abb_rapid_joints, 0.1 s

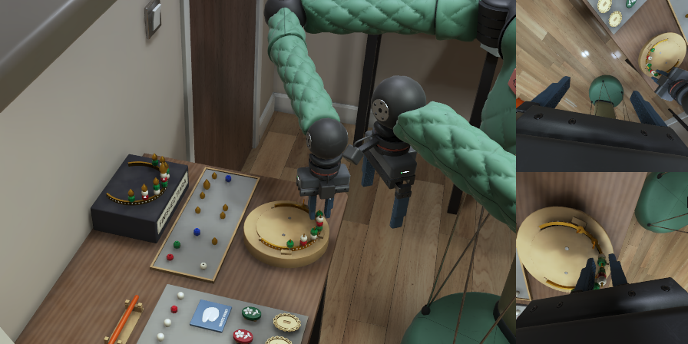R joints 81 38 -95 122 -102 85 3, 603 -52 870, 0 0 -100, -99 14 0, 25. L joints 99 55 -85 126 -79 97 -108, 608 207 1120, 0 0 -100, 0 -100 0, 110. Torso joints 662. Base. Camera 1145 1067 1948, -26 -74 -62, -95 31 3
T_ROB_R: MoveAbsJ [80.8,37.9,-95.0,121.8,-102.1,84.6,2.8], vmax, fine, tool0;
T_ROB_R: g_MoveTo 25.2;
T_ROB_L: MoveAbsJ [99.0,54.9,-85.1,125.8,-79.0,96.8,-108.3], vmax, fine, tool0;
T_ROB_L: g_MoveTo 110.0;
Set_torso [661.6];
Set_base [0.0,0.0,0.0];

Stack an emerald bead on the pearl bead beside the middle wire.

T_ROB_R: MoveAbsJ [81.1,37.9,-94.8,122.0,-101.7,84.8,2.8], vmax, fine, tool0;
T_ROB_R: g_MoveTo 30.2;
Set_base [0.2,0.1,0.0];
